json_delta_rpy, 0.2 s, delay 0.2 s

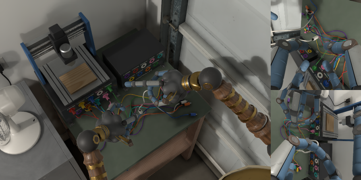R 686 -238 1141, 60 50 -63, 77 -59 26, 0, tips 0 -6 164, 126 0 173, 0 9 164, -115 0 177. L 700 -122 1005, 25 -72 -65, -82 20 -54, 61, tips 0 41 179, 41 0 179, 0 -40 178, -40 0 178. Base. Camera 157 167 2301, 42 -27 -87, -58 -81 -3

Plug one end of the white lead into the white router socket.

{"right": {"position": {"x": -0.1, "y": -0.1, "z": 9.4}, "rotation": {"roll": -0.4, "pitch": -2.1, "yaw": 0.0}}, "left": {"position": {"x": -0.3, "y": -0.5, "z": 3.5}}}
